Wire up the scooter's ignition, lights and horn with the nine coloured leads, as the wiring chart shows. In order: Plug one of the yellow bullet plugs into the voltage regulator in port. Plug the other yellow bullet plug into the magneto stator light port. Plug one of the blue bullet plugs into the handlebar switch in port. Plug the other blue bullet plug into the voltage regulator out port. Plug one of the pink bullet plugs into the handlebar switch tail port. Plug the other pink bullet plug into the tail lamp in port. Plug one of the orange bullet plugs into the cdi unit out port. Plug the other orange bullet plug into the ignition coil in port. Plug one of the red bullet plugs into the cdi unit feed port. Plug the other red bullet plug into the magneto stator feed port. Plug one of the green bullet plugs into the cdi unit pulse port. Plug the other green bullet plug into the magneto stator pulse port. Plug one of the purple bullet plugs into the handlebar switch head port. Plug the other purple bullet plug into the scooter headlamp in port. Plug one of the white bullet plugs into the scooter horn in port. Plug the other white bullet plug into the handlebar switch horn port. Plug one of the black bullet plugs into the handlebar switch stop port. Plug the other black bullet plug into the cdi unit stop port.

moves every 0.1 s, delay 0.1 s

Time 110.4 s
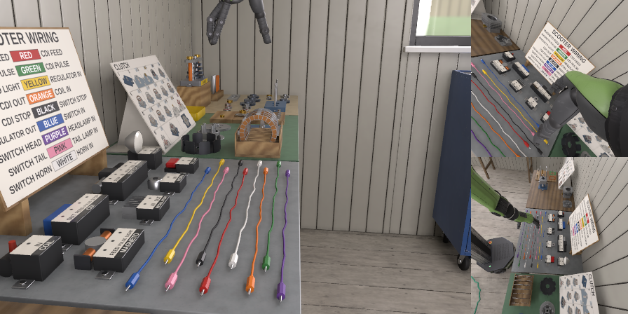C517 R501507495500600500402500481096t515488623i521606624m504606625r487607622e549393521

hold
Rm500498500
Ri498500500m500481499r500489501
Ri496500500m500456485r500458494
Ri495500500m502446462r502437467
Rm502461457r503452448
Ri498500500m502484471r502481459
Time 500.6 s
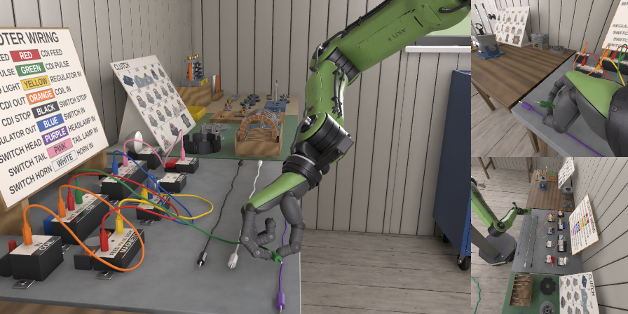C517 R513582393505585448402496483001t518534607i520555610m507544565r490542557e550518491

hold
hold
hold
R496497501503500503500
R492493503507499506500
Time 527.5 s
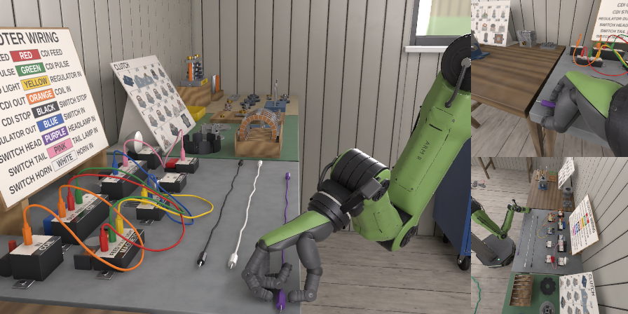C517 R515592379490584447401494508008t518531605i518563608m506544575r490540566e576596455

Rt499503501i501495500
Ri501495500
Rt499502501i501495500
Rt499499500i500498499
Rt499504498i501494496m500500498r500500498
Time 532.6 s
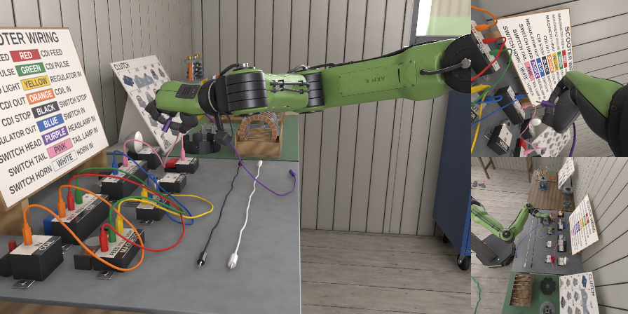C517 R463548470470561574410456500001t519534606i519556608m506545563r490543556e539536497

R478496540512506489500
R476498542511505487500
R474501543510503486500
R472506542508500487500
R470512540505497488500
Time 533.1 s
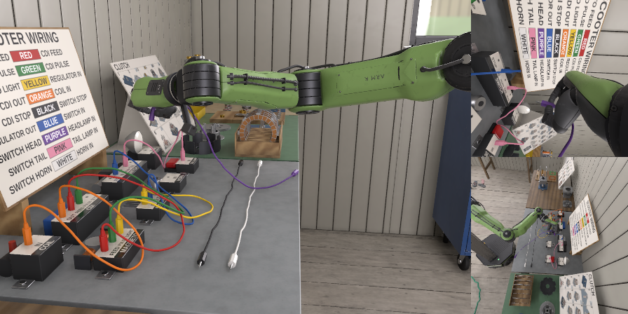C517 R451547493491549587402478502001t519534606i519556608m506545563r490543556e538536495

R469519535501495489500
R469525529498493491500
R472531519496492494500
R477533510496492497500
R486531503497494499500
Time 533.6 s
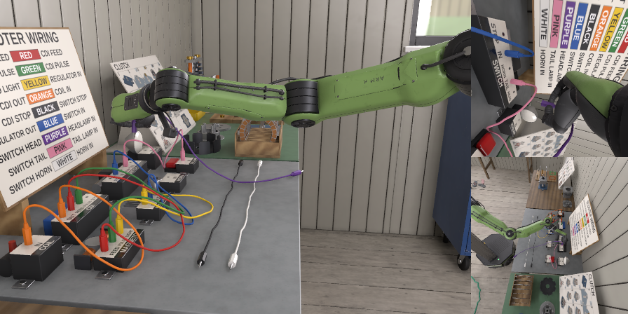C517 R436559509491551586400496493001t519534606i519556608m506545563r490543556e535541488

R493528500498496500500
R498523499499497500500t501507497i502493496
R499517499500498500500t501504498i501495498
R500510498500498500500t501503498i501496498
Rt499504498i500495498
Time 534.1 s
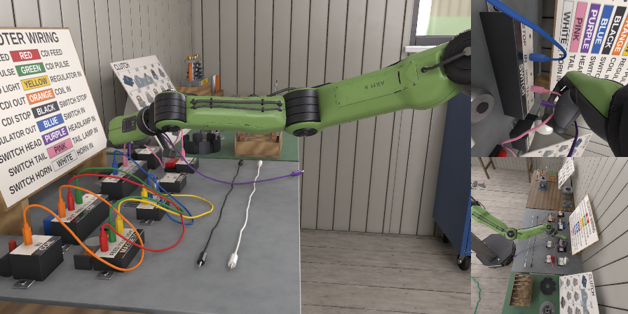C517 R433572509487553584401497486001t519534606i519556608m506545563r490543556e535546486

Rr500500501
hold
hold
hold
R500502500499501500500
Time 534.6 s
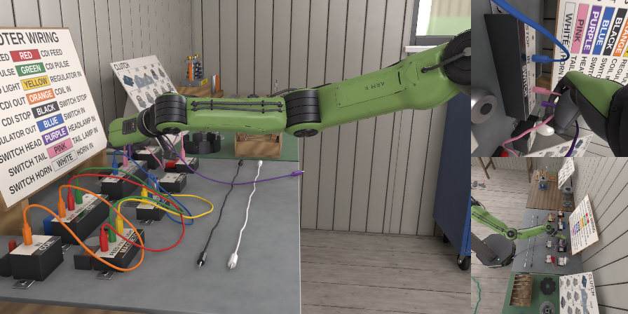C517 R433572509486553584401496486001t518534606i518556608m506545563r490543557e535546486

R499504500498501499500
R499504499
R500504500
hold
hold
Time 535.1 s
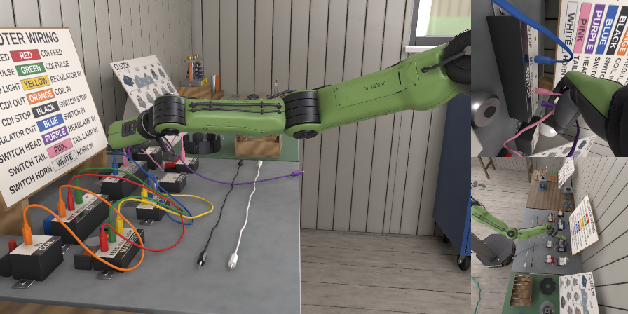C517 R433574509487555583401497487001t518534606i518556608m506545563r490543557e535547485

R500501500
R500501500500500500500
hold
Rt500505498i501493497
R500501500t501507497i502492496
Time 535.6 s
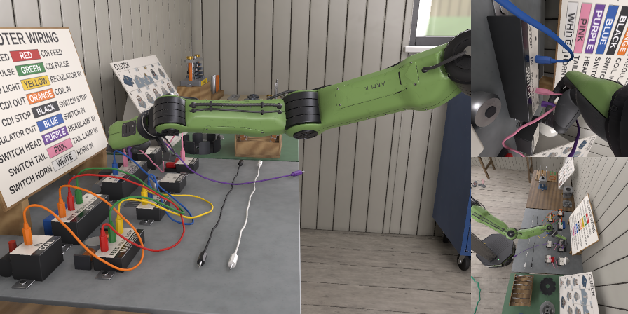C517 R433574509487555583401497487001t518534606i518556608m506545563r490543557e535547485

R500503500t501510496i502490494r500500499
R501505500t501511494i502489493
R501507501500500500500t501512494i502488493
R501507501t502512494
R500505501
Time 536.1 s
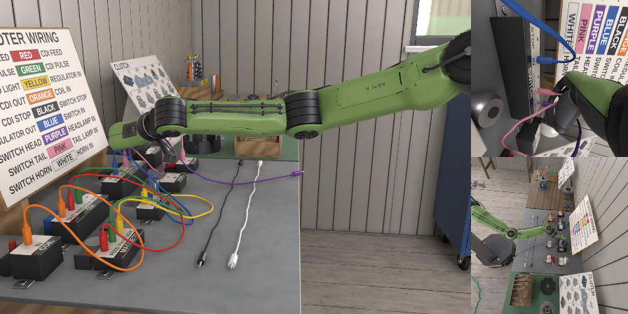C517 R433575509486555582401496486001t517535606i520556608m506545563r490543556e535547485

R500502501i501487492
hold
hold
hold
Rt502511494i502489493m500500501r500500501
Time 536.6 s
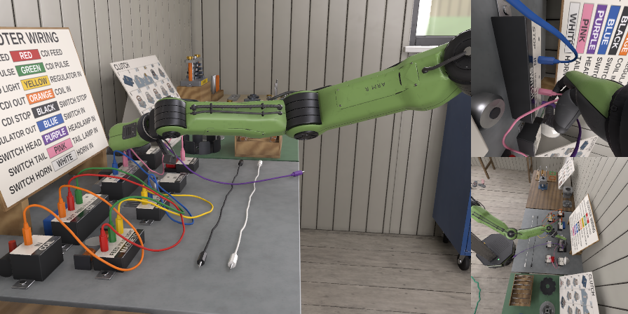C517 R433575509487555582401496486001t517535606i519556608m506545563r490543556e535547485

Rt501505497i500496496m500499505r500499504
Rt501498501i500504499m500498508r500498508
Rt500496502i499507500m500499506r500500507
Rt500495502i499507500m500500505r500499505
Rt500497500i499504500m500501507r500499503
R500500500t500500499i500501500m500502507
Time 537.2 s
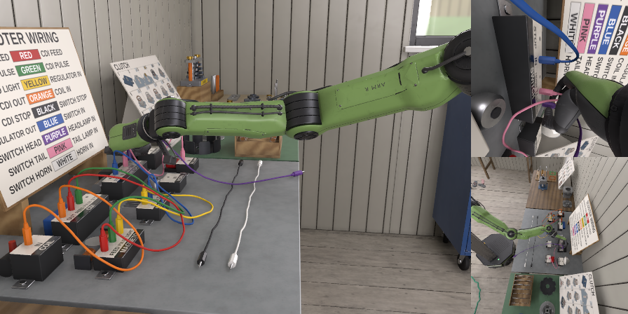C517 R433576509487555582401497486007t517530608i518563608m506542571r490541565e535547485

hold
Rm500502503
hold
Rm500501501
hold
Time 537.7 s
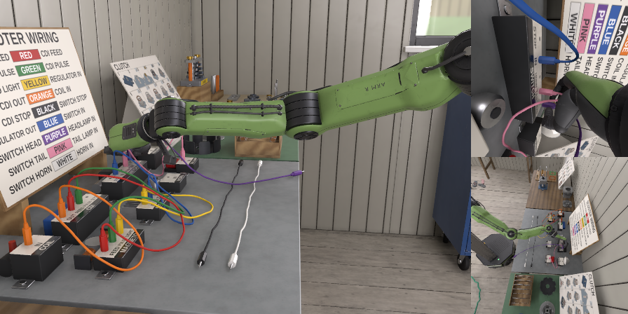C517 R433576509487555582401497486008t517531607i518564608m506544577r490540566e535547485

Rm499500499
R500499501
R500498502501500498500m500500499
R499498502t500505500i500495500m500500498
hold
Rt500502500i500495500
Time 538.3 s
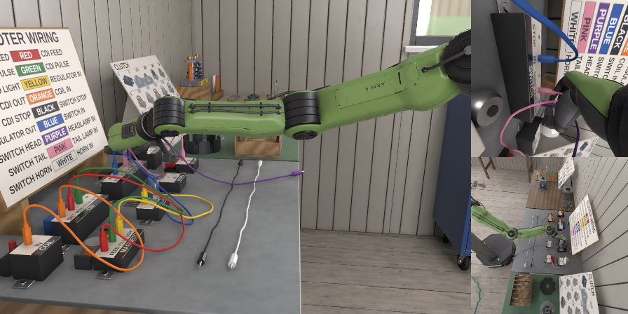C517 R432575509488555583401499486004t517533607i518561608m506544575r490540566e535547484

Rt501498500i501495500
Ri501495500
Rt500502498i500497498
Rt501512494i502490494m500500498r500500498
Rt502519490i503485490m501500497r500500497
